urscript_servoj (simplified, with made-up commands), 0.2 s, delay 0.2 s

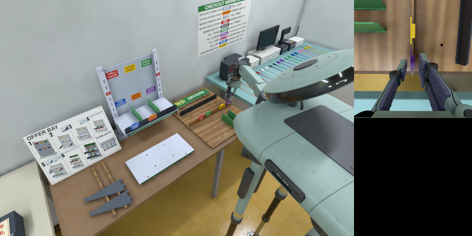R joints 54 92 -82 46 -80 102 -107, 803 -291 92, -6 25 -97, 98 21 0, 25. Torso joints 616. Base. Camera -163 526 983, 69 -28 -66, -41 -91 -5
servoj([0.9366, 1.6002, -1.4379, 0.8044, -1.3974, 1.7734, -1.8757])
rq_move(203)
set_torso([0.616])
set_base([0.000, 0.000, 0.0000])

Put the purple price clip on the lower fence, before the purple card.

servoj([0.9439, 1.5478, -1.4585, 0.8147, -1.4153, 1.7270, -1.8795])
rq_move(211)
